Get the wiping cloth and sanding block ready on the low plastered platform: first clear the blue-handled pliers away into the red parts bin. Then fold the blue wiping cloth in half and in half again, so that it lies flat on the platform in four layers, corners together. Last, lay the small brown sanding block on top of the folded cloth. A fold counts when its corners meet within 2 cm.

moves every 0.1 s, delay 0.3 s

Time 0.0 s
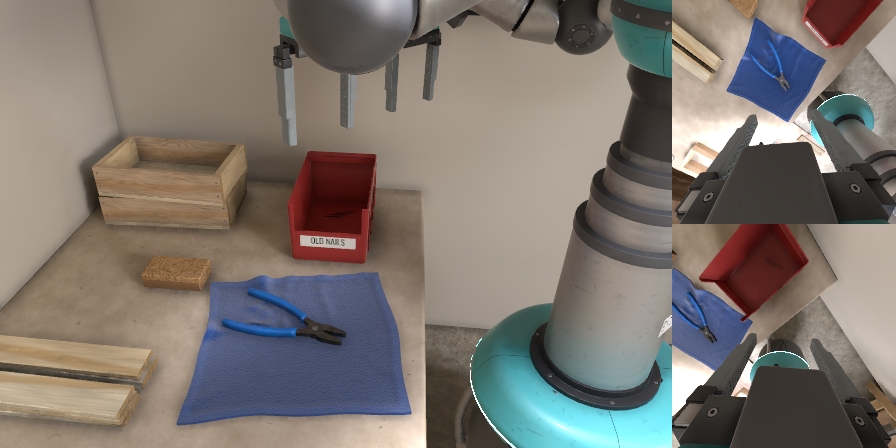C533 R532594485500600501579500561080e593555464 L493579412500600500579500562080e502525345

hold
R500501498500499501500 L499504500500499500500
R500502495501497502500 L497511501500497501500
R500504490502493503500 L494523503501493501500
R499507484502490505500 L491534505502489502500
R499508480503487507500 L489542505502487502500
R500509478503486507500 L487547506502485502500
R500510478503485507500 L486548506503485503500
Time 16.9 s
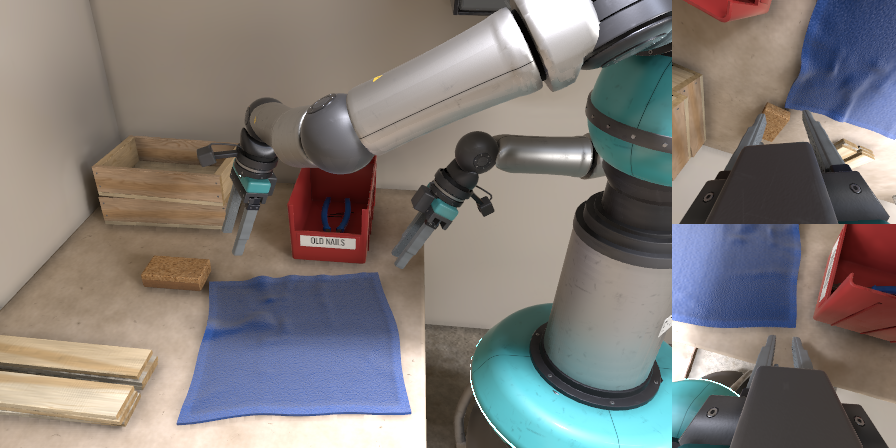C533 R525655449450587496493500600024e623601454 L449649445462593497531510406054e501569390

R484509499 L492517497494513507500
R486507499 L495512499495510505500
R491505499 L497507500497506503500
R495502499 L499504500499503502500
hold
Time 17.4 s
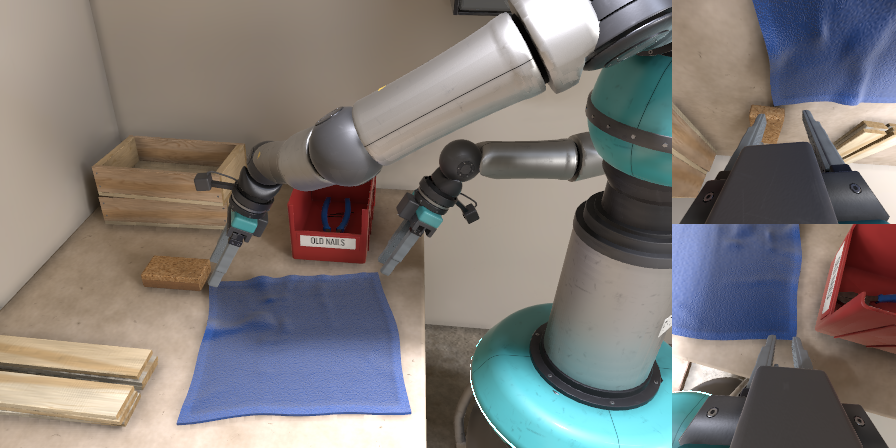C533 R518659449450587496493501600024e615600453 L444658441451587497508501400054e504573392

R500500500
hold
R500501501 L499500500500500500470
R500506502 L499503501
R500510502 L500506501
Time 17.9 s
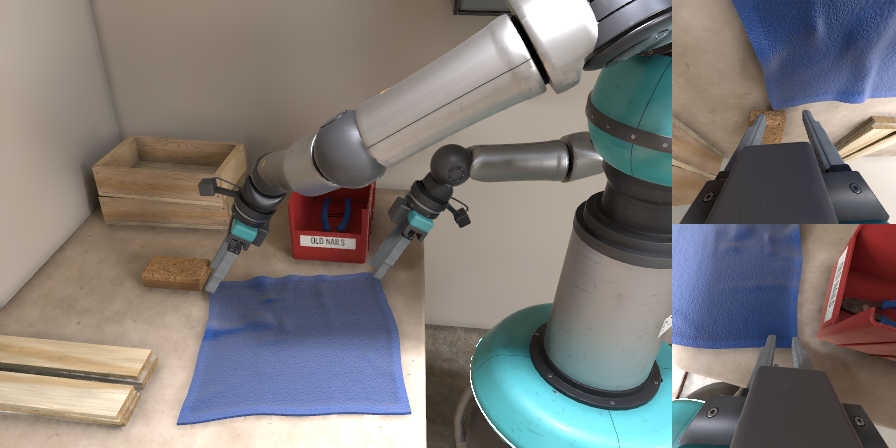C533 R516660448450587496493500600024e613599452 L443659441449586498504500400054e504573392

R500511502 L500507501
R500510502 L500507501
R499508502 L500507501
R500508502 L500506501
L500506500
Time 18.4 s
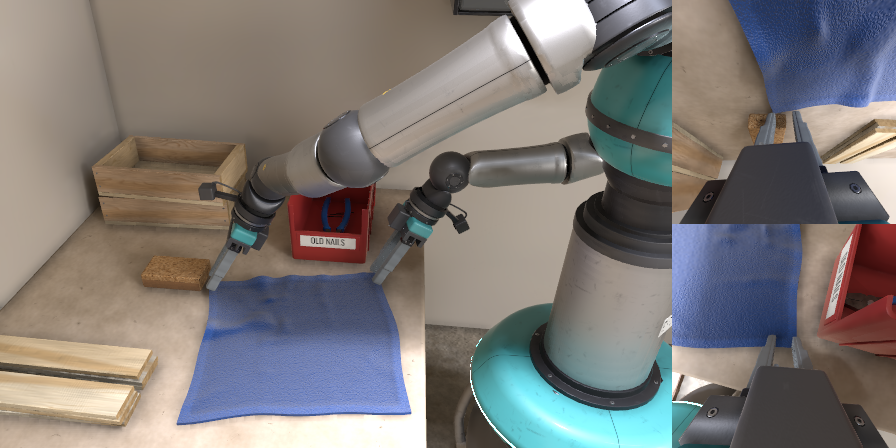C533 R516664449450586496493501600024e612599452 L443662441449586498503500400024e506575394

R501506501 L499505500
R501505501 L500504501
L500503501
R501504501 L500503500
L500503500
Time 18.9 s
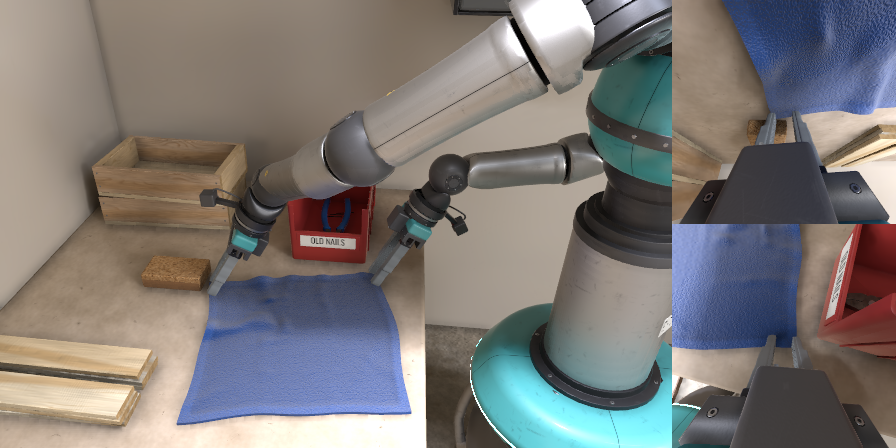C533 R516664449450586496493501600024e612599452 L443665442448586498504500400024e507576397

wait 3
R501504501501500499490 L500503500501500499490
R501504501501500499490 L500503500501500499490
R501504501500500499490 L500503500500500500490
hold
R502505501500501500494 L501504501500500500494
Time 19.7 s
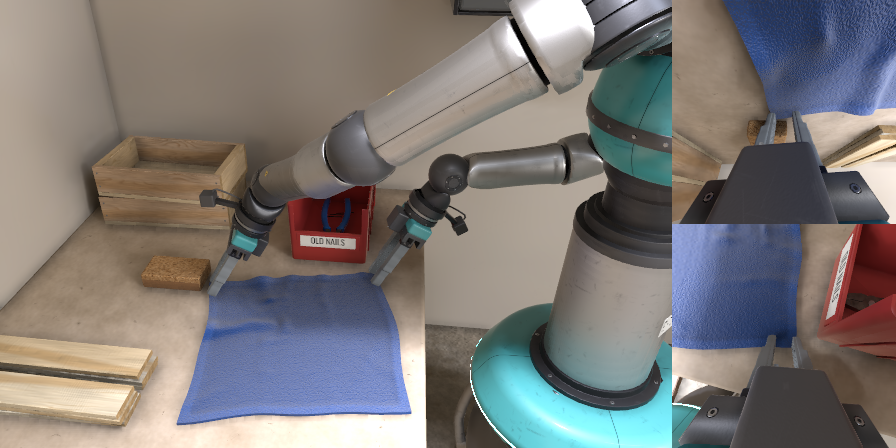C533 R516664450450586496493500600014e612599452 L443665441449586498504500400015e507576397

hold
R502505501501500499500
L501503500501500499500
R502505501500500498495 L501503500501500499495
L501504500
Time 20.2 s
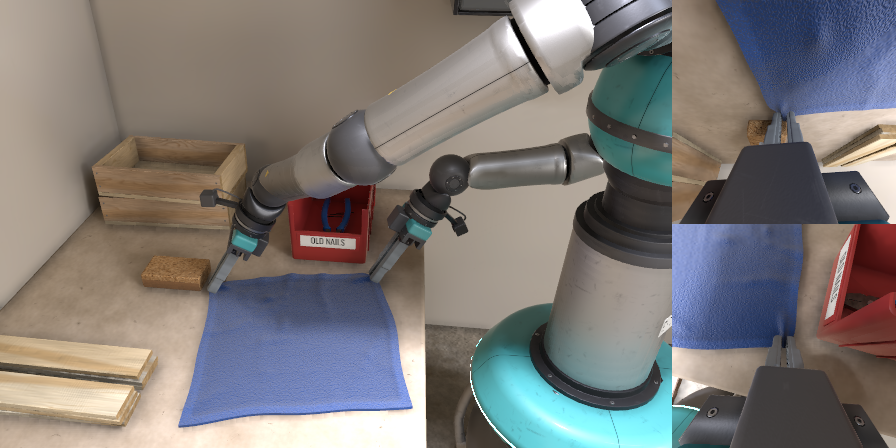C533 R516664450449586497493500600007e612599452 L443665442448585498504500400008e508576398

R502505501500500499500
hold
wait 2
R502501501 L501500500
R502496501 L501494500500500499500
R502485501 L501483501
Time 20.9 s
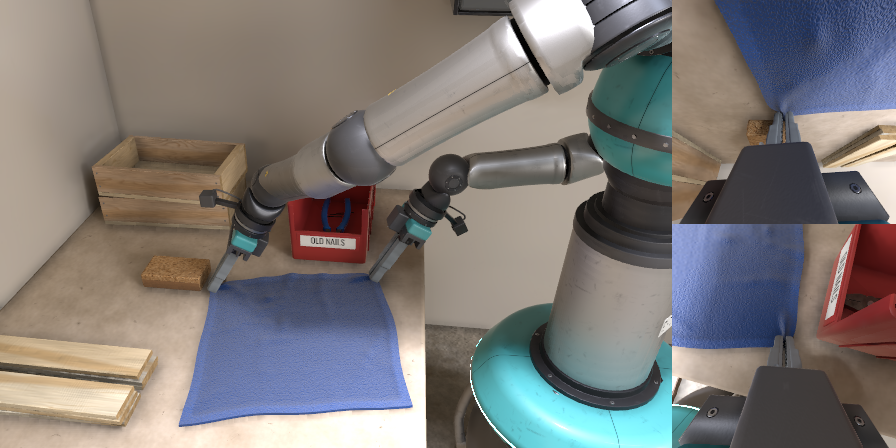C533 R516664450449586496493500600003e612599452 L443665442448586498504500400004e507576398

R502473501 L501472502500499499500
R503463502 L502463503500499498500
R504458503 L503458504
R504455503500500499500 L503454505500499499500
R504453504 L503453506500499498500
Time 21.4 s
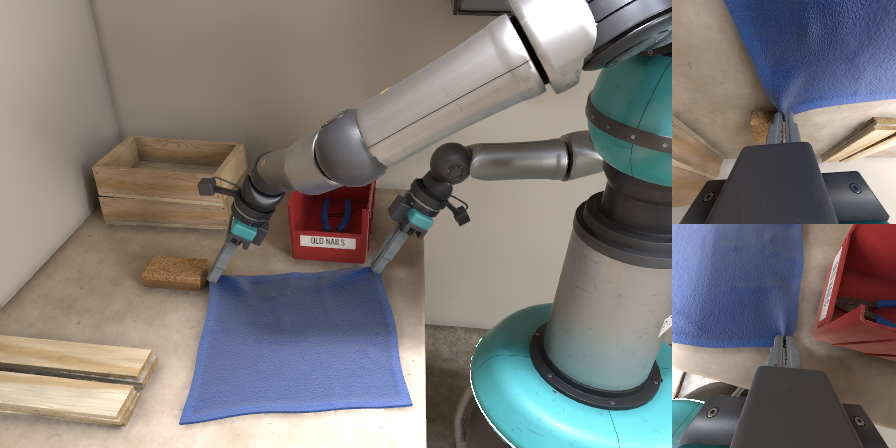C533 R517656450450587496493500600003e614599454 L443656442450586498505500400004e502571390

R504452504 L503452506
R505454503 L503453505
R504455503 L503455505500499499500
R504458502 L502458505500499498500
R503469502 L502469504
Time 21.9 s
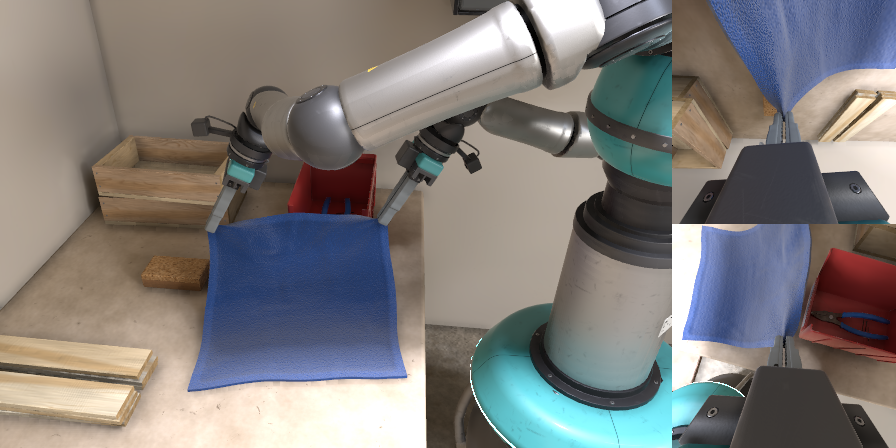C533 R520627452450587497493500600003e613597459 L445627446452588498506500400004e496561384

R501481502 L501481503
R500491501 L500491501
R500497500
hold
L500501500500499500500
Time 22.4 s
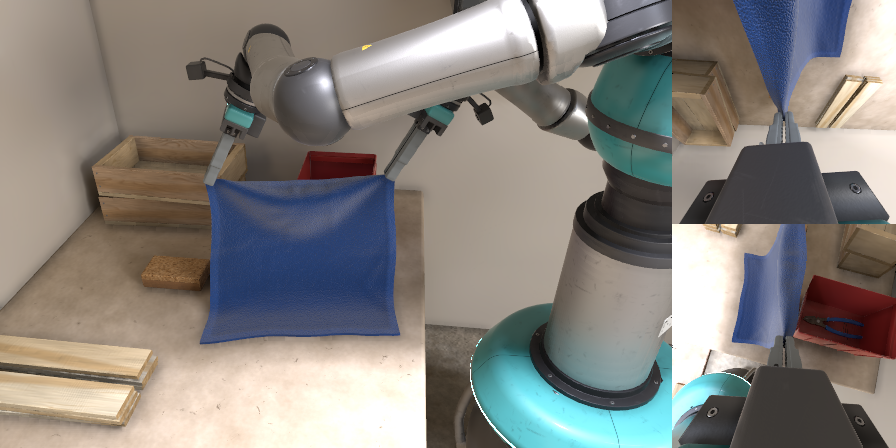C533 R521612453451587497493500600003e608594462 L446612448454589497507500400004e494556384

hold
hold
hold
hold
hold
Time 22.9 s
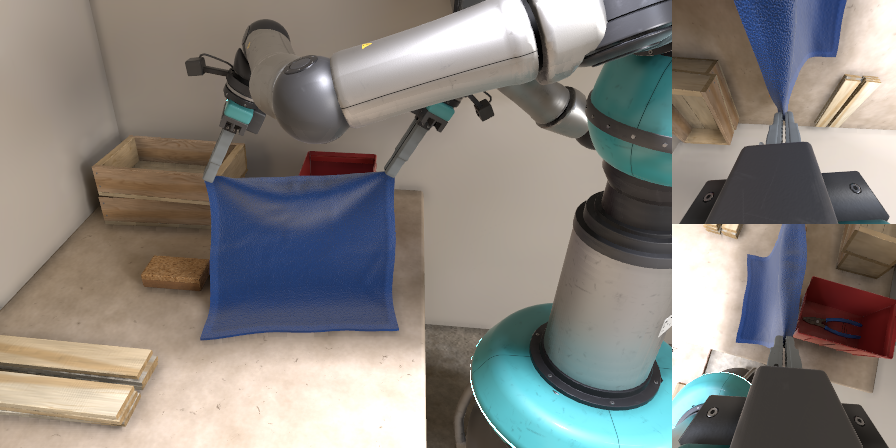C533 R521612453451587497493500600003e608594462 L446613447454589497508500400004e494556384

hold
R498505501500499499500 L498505501
R496512502 L496512502501500500500
R493521504499499498500 L494521504503500500500
R492529505498499498500 L493528505505500500500
R491535501498499497500 L492535500506500500500
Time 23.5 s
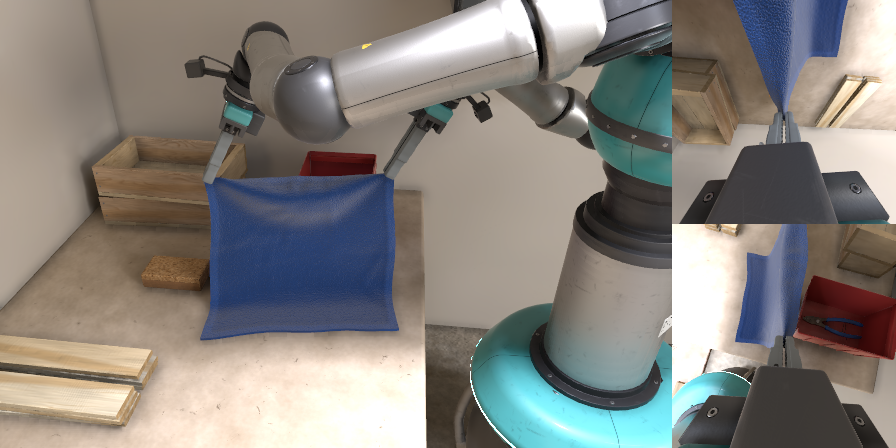C533 R520615454452587496492500600003e608594462 L445615448454589497508501400004e494557385

R493539494498499497500 L492538494507500500500
R495538485498499497500 L495538485507499500500
R499536478498498497500 L499535477507499500500
R501534471498498497500 L501534471507500500500
R503533467498499497500 L502533468506500499500
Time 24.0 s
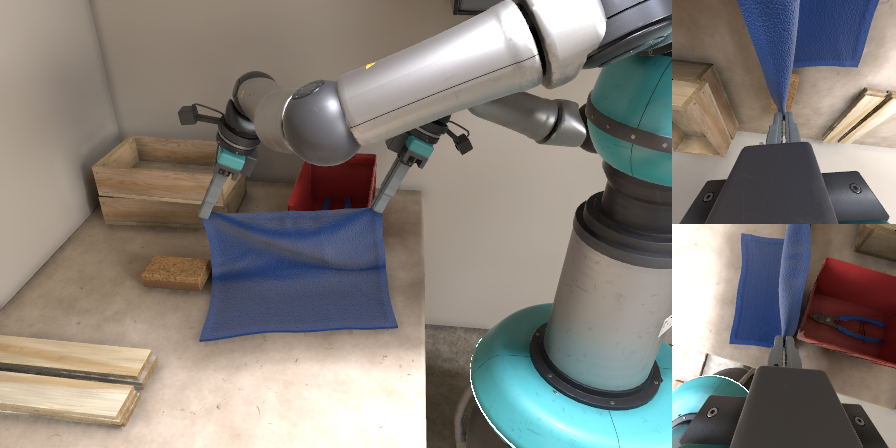C533 R516634452457590492491505599003e608595459 L442634446454589506508511401004e497564382

R503532467498499497500 L502532468506500499500
R503530469498499497500 L502529470506500500500
R502525473498499498500e495500493 L502525473504499500500
R502521478499499498500e495499498 L502521477503499500500
R501515485e496499498 L501516484
